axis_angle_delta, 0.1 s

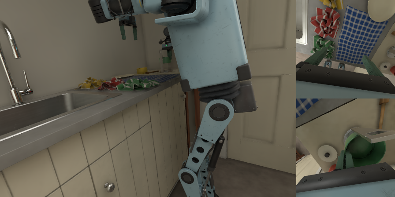R 358 -491 1024, -1 0 -100, 98 -21 -1, 3. L 429 -56 1184, 0 0 -100, 0 -100 0, 110. Base. Camera -163 771 1064, 51 -82 -26, -86 -50 -12

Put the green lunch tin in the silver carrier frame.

right position: 0.0 0.0 -2.9; rotation: -0.08 -1.00 0.02 0.2; gripper: 0.0
left position: 0.0 0.0 0.0
base: 0.0 0.0 0.0
